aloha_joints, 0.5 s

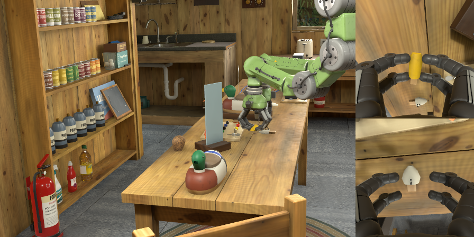R joints 8 -18 65 47 143 114 -144, 480 -257 855, 1 0 -100, 15 -99 0, 47, tips 19 -32 130, 18 31 131, -18 32 130, -18 -32 130. L joints -32 -6 43 64 135 127 -12, 437 -29 871, 0 0 -100, 100 1 0, 17, tips 18 19 130, 18 -15 130, -18 -16 130, -18 16 130. Torso joints 788. Base. Camera -209 1731 1375, 48 -85 -23, -87 -48 -4
[-0.566, -0.103, 0.758, 1.121, 2.360, 2.209, -0.202, 0.14, 0.018, 0.019, 0.130, 0.018, -0.015, 0.130, -0.018, -0.016, 0.130, -0.018, 0.016, 0.130, 0.145, -0.321, 1.129, 0.824, 2.487, 1.982, -2.517, 0.37, 0.019, -0.032, 0.130, 0.018, 0.031, 0.131, -0.018, 0.032, 0.130, -0.018, -0.032, 0.130, 0.788, 0.000, 0.000, 0.000]

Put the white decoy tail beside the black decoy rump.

[-0.567, -0.098, 0.755, 1.116, 2.361, 2.208, -0.201, 0.02, 0.018, 0.015, 0.128, 0.018, -0.008, 0.127, -0.018, -0.009, 0.127, -0.018, 0.009, 0.127, 0.133, -0.378, 1.146, 0.857, 2.489, 1.985, -2.533, 0.37, 0.019, -0.031, 0.130, 0.018, 0.032, 0.130, -0.018, 0.032, 0.130, -0.018, -0.032, 0.130, 0.788, 0.000, 0.000, 0.000]
